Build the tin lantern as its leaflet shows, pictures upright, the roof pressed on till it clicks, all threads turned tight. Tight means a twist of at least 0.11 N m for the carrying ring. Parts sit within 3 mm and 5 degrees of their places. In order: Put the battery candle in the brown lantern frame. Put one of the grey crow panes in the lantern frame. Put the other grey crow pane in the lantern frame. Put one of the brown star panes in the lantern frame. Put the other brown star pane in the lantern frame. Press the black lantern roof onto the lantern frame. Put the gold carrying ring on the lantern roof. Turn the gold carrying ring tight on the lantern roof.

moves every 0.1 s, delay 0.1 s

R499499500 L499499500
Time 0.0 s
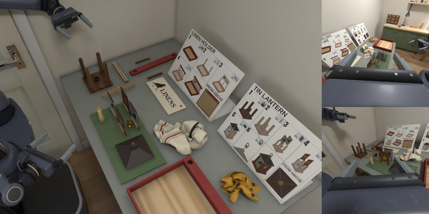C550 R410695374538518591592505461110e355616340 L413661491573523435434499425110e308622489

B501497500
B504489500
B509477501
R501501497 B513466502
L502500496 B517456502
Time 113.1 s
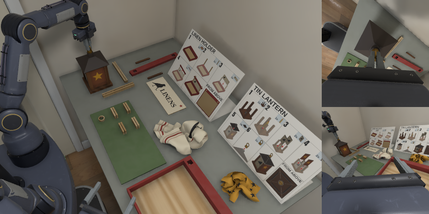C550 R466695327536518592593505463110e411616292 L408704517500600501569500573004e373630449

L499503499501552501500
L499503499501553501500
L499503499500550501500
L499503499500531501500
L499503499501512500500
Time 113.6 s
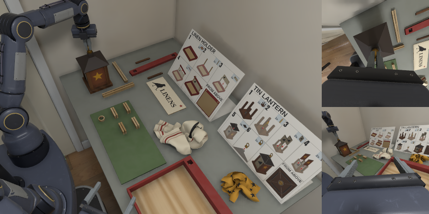C550 R466695327536518592593505463110e411616292 L408704517500600501600500492004e370630451

hold
hold
L499499499500500500500
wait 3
L499499499500500500514
hold
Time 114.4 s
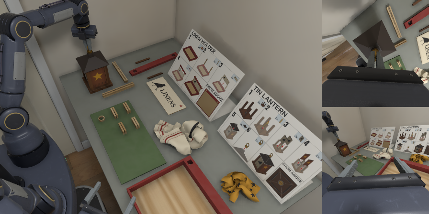C550 R466695327536518592593505463110e410616293 L408704517500600501599500487004e369630451

hold
hold
L499500500500499500524
L500500500501494500500
L500499499501486500500
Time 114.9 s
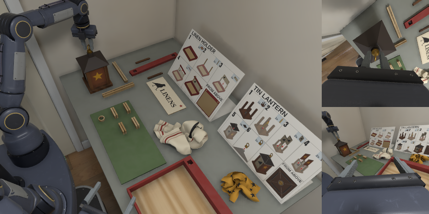C550 R466695327536518592593505463110e411616292 L408704517500600501599500489039e369630451

L499498499500470500500
L499499499500455500500
L500500499500448500500
L499499499500445499500
L499499500501446499500
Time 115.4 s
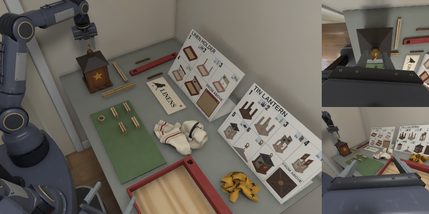C550 R466695327536518592593505463110e411616292 L409704517499600501584500555042e372630449

L499499500501445500500
L499500499500445500500e513500495
L499499499500446499500
L499499499500445499500
L499499499500445500500
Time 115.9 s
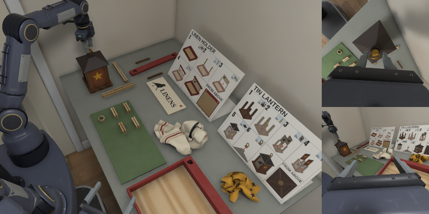C550 R466695327536518592593505463110e411616292 L408704517500600501499499600042e377629447

L499500499500446500500
L499500499501445500500
L499499500501445500500
L500499499500446499500e514503495
L499499499500446499500
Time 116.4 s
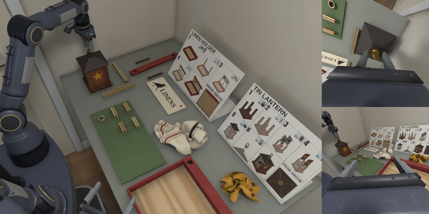C550 R466695327536518592593505463110e411616292 L408704517499600501421498561042e381630445

L499499499500445499500
L499500499500445500500
L499500500500445500500
L500499500501446499500e515506495
L499499500501445499500
